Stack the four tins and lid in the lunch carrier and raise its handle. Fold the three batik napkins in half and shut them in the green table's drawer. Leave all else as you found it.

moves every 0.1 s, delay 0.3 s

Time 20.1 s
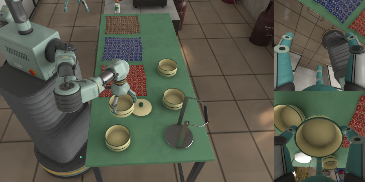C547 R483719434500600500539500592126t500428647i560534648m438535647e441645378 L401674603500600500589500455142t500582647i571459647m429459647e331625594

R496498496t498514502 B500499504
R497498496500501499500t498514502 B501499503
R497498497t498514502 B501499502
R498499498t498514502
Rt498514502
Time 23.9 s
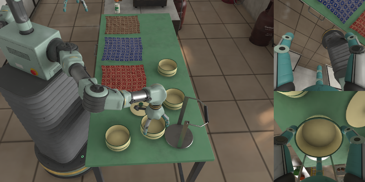C547 R528737411500600500559500581126t500428648i560534648m438535647e465657387 L399674603500600500590500457142t500582647i571459647m429459647e330625593

Rt498514502
Rt498514502m530484502
Rt498514502
Rt498514502
R502498499t498514502
R505498499t498514502
R511499499t498514502
R515499498t498514502
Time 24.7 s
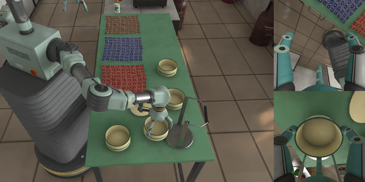C547 R530738411500600500560500580126t500428648i560534648m438535647e467658388 L399674603500600500590500457142t500582647i571459647m429459647e330625593

R520500498t498514502
R523500497t498514502
R525500497t498514502
R526500496499499499500t498514502e523508517
R526500496t498514502e523509518
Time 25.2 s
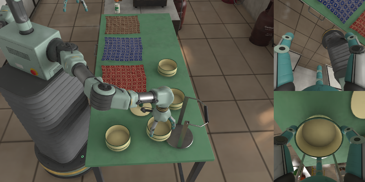C547 R537738410500600500560500580126t500428648i560534648m438535647e472659392 L399674603500600500590500457142t500582647i571459647m429459647e330625593

R526500497t498514502e523510519
R526500497t498514502i474489502
R527499497t498514502
R527499496t498514502
R527499496t498515502
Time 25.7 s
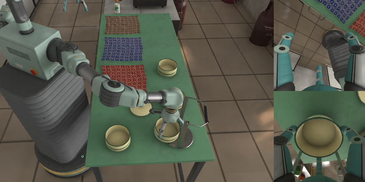C547 R548739409500600500560500580126t500428648i560534648m438535647e480662399 L399674603500600500590500457142t500582647i571459647m429459647e330625593

R524499496t498515502
R522499497t498514502
R517499498t498514502
R513498498t498514502
Rt498514502
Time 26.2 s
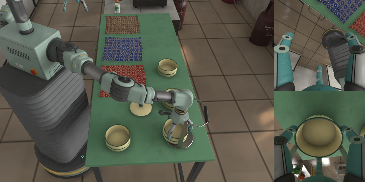C547 R559740408500600500560500580126t500428648i560534648m438535647e490665409 L399674603500600500590500457142t500582647i571459647m429459647e330625593

Rt498514502
Rt498515502
Rt498515502
Rt498514502
Rt498514502
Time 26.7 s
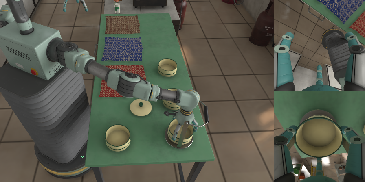C547 R563740407500600499560500580126t500428648i560534648m438535647e494666414 L399674603500600500590500457142t500582647i571459647m429459647e330625593

Rt498514502
Rt498514502i475489501
Rt498514502
R497497500t498515502
Rt498515502
Rt498515502
Rt498515502
Rt498515502
Rt498515502
R498499500t498515502
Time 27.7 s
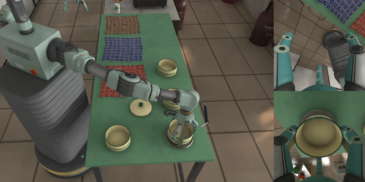C547 R563740407500600499560500580126t500428648i561534648m438535647e493666414 L399674603500600500590500457142t500582647i571459647m429459647e330625593

R498501500t498515502
R498502500t498515502
R498503500501501500500t498515502
R498503500t498515502
R499504500t498515502
R499503500t498515502
R498504500t498515502
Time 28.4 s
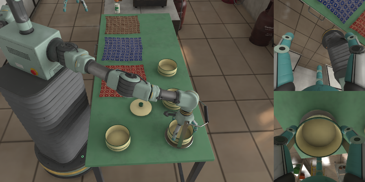C547 R562742407500600500560500580126t500428648i561534648m438535647e494667414 L399674603500600500590500457142t500582647i571459647m429459647e330625593

R498497500t498515502
Rt498515502
Rt498515502
Rt498515502
Rt498515502
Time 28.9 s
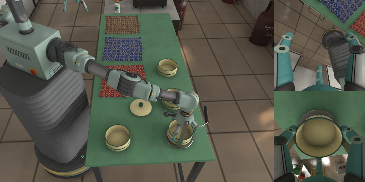C547 R562742407500600500560500580126t500428647i560534648m438535647e494667415 L399674603500600500590500457142t500582647i571459647m429459647e330625593

Rt498515502
R498498500t499510502i482493502m521489503
Rt500503501i495498501m506497502
Rt500499500i501500500m499500500
R498498500t500498500i502501500m498501500
Rt500497500i503502500m498501500
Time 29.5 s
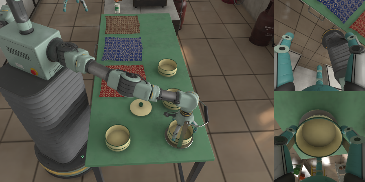C547 R563742407500600500560500580130t500426647i562535647m436536647e494667415 L399674603500600500590500457142t500582647i571459647m429459647e330625593

Rt500495500i504502500m497502500
Rt500493500i507505500m495504500
Rm495504500
Rt500497499
Ri501501500m499501500
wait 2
R498492500i500501499
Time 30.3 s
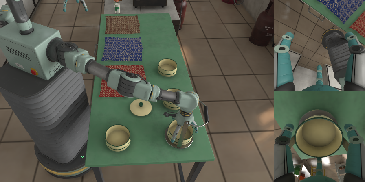C547 R563742407500600500560500580142t500418646i571540647m429541647e494667415 L399674603500600500590500457142t500582647i571459647m429459647e330625593

R498484500
R497472499
R494465499
R483467501
R469474503
R455483505e461483456
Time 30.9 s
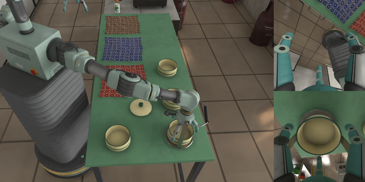C547 R563737407500600500560500580142t500418646i570541646m429541647e493664413 L399674603500600500590500457142t500582647i571459647m429459647e330625593

R446489506e456487455
R442493507e453491458
R441496506
R440498503
R440499500
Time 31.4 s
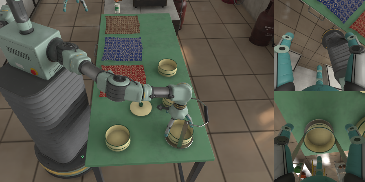C547 R549729408501600500561500580142t500418646i571541646m429541647e477657396 L399674603500600500590500457142t500582647i571459647m429459647e330625593

R440500495
R441500491e454497476
R442501488e452498478
R443501487e453499481
R447502488e454497484
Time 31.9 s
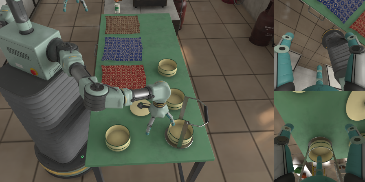C547 R525729409501600500560500580142t500418646i571541646m429541647e458654384 L399674603500600500590500457142t500582647i571459647m429459647e330625593

R452501490e460498488
R458501491500499501500e468476495
R464501493e486443509
R470500493e505415525
R475500494e515417532
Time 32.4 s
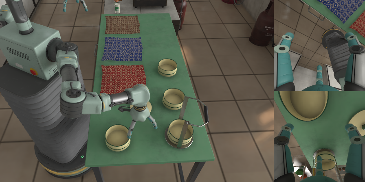C547 R504730404501600500560499580142t500418646i571541646m429541647e440653377 L399674603500600500590500457142t500582647i571459647m429459647e330625593

R477499494e515433532
R478500495e513451528
R474500493e513456529
R468500492e515457532
R466500491e515462532
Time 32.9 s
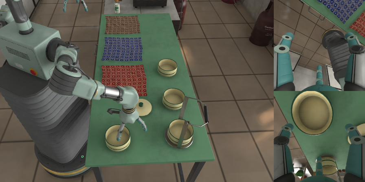C547 R493731402499600500560501580142t500418646i571541646m429541647e442624387 L399674604500600500590500457142t500582647i571459647m429459647e330625593

R469499492e512472526
R478499494e508483517
R487499496
R494499498500501500500
hold
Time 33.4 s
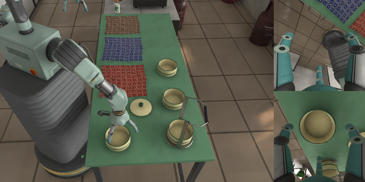C547 R481731399500600500560500580142t500418646i571541646m429541647e447610398 L399674604500600500590500457142t500582647i571459647m429459647e330625593

hold
hold
hold
hold
hold
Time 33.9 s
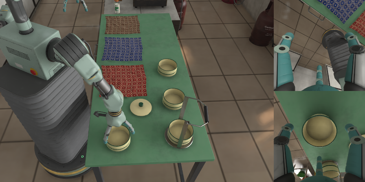C547 R479731398500600500561500580142t500418646i571541646m429541647e447610399 L399674603500600500590500457142t500582647i571459647m429459647e330625593

R499500499
hold
hold
R499499500
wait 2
R499501500
R499504500e509502503
R499510500e515504504
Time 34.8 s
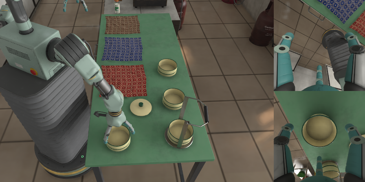C547 R479731398500600500561500580142t500418646i571541646m429541647e448610399 L399674603500600500590500457142t500582647i571459647m429459647e330625593

R499514499e520507505
R499519499e523511503
R499521499e524513502
R499521500
R499519500
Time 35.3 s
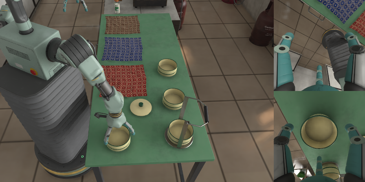C547 R480736398499600500561500580142t500418646i571541646m429541647e453612400 L399674603500600500590500457142t500582647i571459647m429459647e330625593

R499515500
R499511499
R499506500
hold
hold
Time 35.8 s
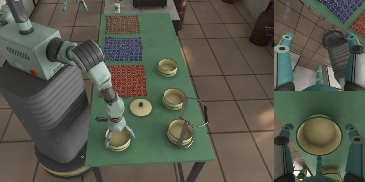C547 R480744398500600500561500580142t500418646i571541646m429541647e460617401 L399674603500600500590500457142t500582647i571459647m429459647e330625593

R499499499
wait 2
Rt500509500i492495500m507496499
Rt500513500i489493500m510494499
Rt500512500i490494500m509495499
Rt500508500i496498500m508496500
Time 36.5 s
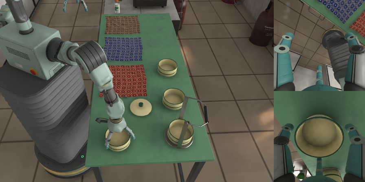C547 R480744398500600500561500580142t500420647i569540647m431540647e462618401 L399674603500600500590500457142t500582647i571459647m429459647e330625593

Rt500499502i495497502m505497502
Rt500506503i484490503m515491503
Rt500515503i474484502m524485503
Rt500519503i473485502m525486503
Ri474486502m525487502
hold
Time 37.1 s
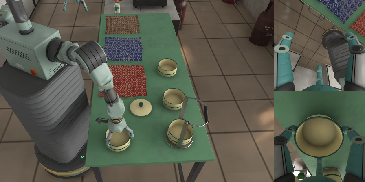C547 R480744398500600500561500580126t500428648i561535647m439534647e462618401 L399674603500600500590500457142t500582647i571459647m429459647e330625593

Ri475485502
Rm525486502
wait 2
R498493499
R499487500
R503477501
R508470503
R520468507
R531471511
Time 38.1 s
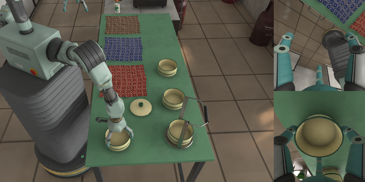C547 R480742398499600500561500580126t500428648i561535647m439535647e459616401 L399674603500600500590500457142t500582647i571459647m429459647e330625593

R541475515
R544478516e509499507
R545479516
R545479516t500517502i475484502m524485502
R545479514
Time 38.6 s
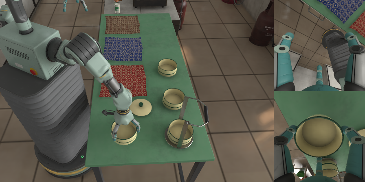C547 R492731403499600500561501580126t500428648i561535647m439535647e457611403 L399674603500600500590500457142t500582647i571459647m429459647e330625593

R546481513
R548485510
R549490508501499499500
R550494505
R550496503
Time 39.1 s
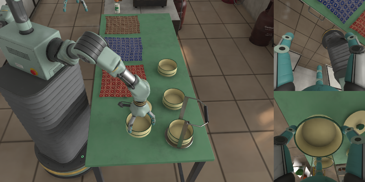C547 R511724408499600500561501580126t500427648i561534647m439534647e464613407 L399674603500600500590500457142t500582647i571459647m429459647e330625593

R547497501
R542498500e526523507
R533498500e520520505
R524498500
R513498500
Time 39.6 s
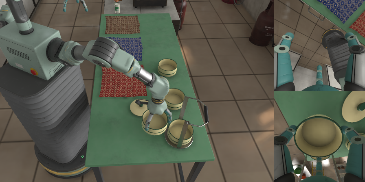C547 R531723410499600501560500580126t500427647i561534647m439534647e475621410 L399674603500600500590500457142t500582647i571459647m429459647e330625593

hold
hold
R499498499500500499500i476483502
hold
hold
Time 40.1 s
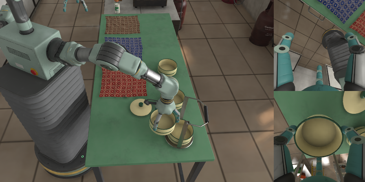C547 R538723410500600500560500580126t500427647i561534647m439534647e478625411 L399674603500600500590500457142t500582647i571459647m429459647e330625593

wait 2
R501498499
R504498499
R510498498
R514498498
R519499498499500500500
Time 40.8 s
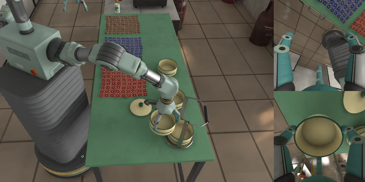C547 R538723410500600500560499580126t500427647i561534647m439534648e479625411 L399674603500600500590500457142t500582647i571459647m429459647e330625593

R521499497
R523499497
R523499496i475484501m523485501
R524499496
R524500496
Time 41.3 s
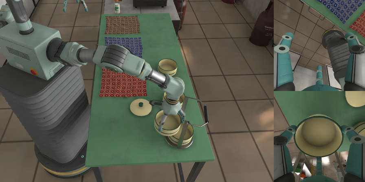C547 R546723409500600500560500580126t500427647i561534647m439534648e484630413 L399674603500600500590500457142t500582647i571459647m429459647e330625593

R524500497
R524500497
R522499497
R519499497
R514499497
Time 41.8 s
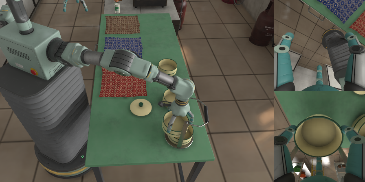C547 R556724408500600500560500580126t500426647i561533647m439533647e491639417 L399674603500600500590500457142t500582647i571459647m429459647e330625593

R510499498
hold
R502498499
hold
Rm523484502
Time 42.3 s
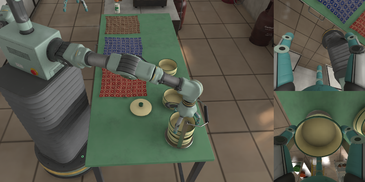C547 R563724407500600500560500580126t500426647i561533647m439533647e496647421 L399674603500600500590500457142t500582647i571459647m429459647e330625593

hold
hold
hold
hold
R497498500
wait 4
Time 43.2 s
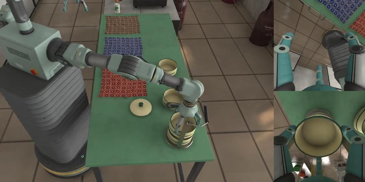C547 R563724407500600500560500580126t500426647i561533647m439533648e496648422 L399674603500600500590500457142t500582647i571459647m429459647e330625593

R497500499
R497502499i477483501
R497504500
R498504500
R498505500
R498505500
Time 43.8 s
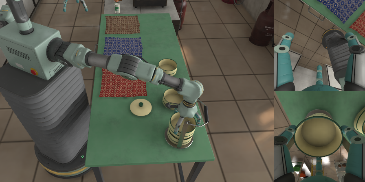C547 R563726407500600499560500580126t500426647i561533647m439533648e496648421 L399674603500600500590500457142t500582647i571459647m429459647e330625593

R498505500
R498504500501501500500
R498504500
R498505500
R498505500
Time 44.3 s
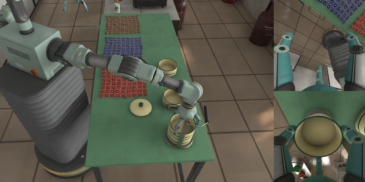C547 R563728407500600500560500580126t500426647i561533647m439533648e496649421 L399674603500600500590500457142t500582647i571459647m429459647e330625593

R498498500
hold
hold
hold
hold
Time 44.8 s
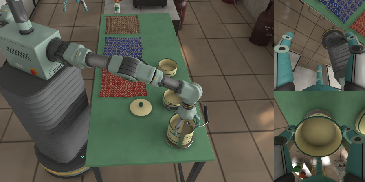C547 R563728407500600500561500580126t500426647i561533647m439533648e496650422 L399674603500600500590500457142t500582647i571459647m429459647e330625593

hold
Rt501513503i484489502m516489502
Rt500504501i495497501m504497501
Rt500499500i501500500m499500500
Rt500498500i502501500m498501500
Rt500497500i503501500m498502500
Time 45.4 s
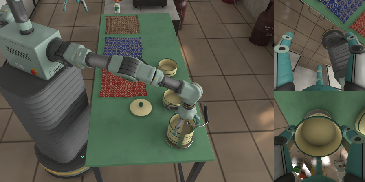C547 R563728407500600500561500580130t500424647i562534647m437533647e496650422 L399674603500600500590500457142t500582647i571459647m429459647e330625593

Rt500497500i504502500m497502500
Rt500494500i507505500m494505500
Rt500496500i506505500m494505500
Rt500498500i503504500
Ri501502500m499502500
Rt500501500
Rm500501499
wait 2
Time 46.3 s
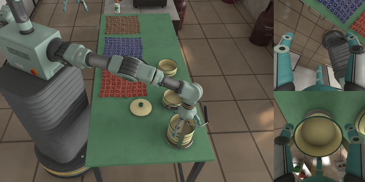C547 R563728407500600500561500580142t500418647i571541647m430541647e496650422 L399674603500600500590500457142t500582647i571459647m429459647e330625593

R498492499
R498485499
R498473499
R495465501
R482468502
R467475504
R452486505
R444492506
